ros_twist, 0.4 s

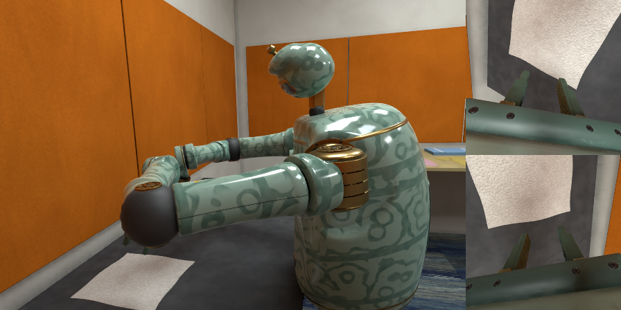R 557 -77 147, 41 0 -91, 91 1 41, 46. L 555 109 146, 41 -1 -91, -91 2 -41, 46. Base. Camera 171 787 493, 18 -97 -17, -98 -17 -5

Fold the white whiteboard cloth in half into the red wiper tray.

right_twist: {linear: {x: 0.018, y: 0.006, z: -0.050}, angular: {x: 0.01, y: 0.17, z: -0.06}}
right_gripper: {position: 0.046}
left_twist: {linear: {x: 0.031, y: 0.008, z: -0.050}, angular: {x: 0.01, y: 0.17, z: -0.06}}
left_gripper: {position: 0.046}
cmd_vel: {linear: {x: 0.000, y: 0.000}, angular: {z: 0.000}}
